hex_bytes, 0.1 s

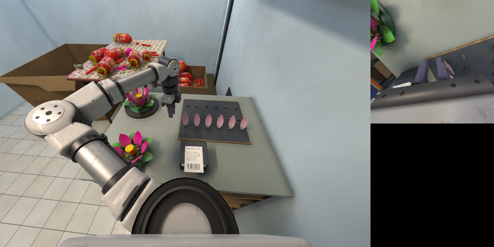R -67 444 437, -2 99 -14, 27 14 95, 22. Base. Head 0 50. Camera 569, 0 77 64, 100 0 0

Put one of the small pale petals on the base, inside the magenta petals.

74B8987F581C802769DB4800800800800800
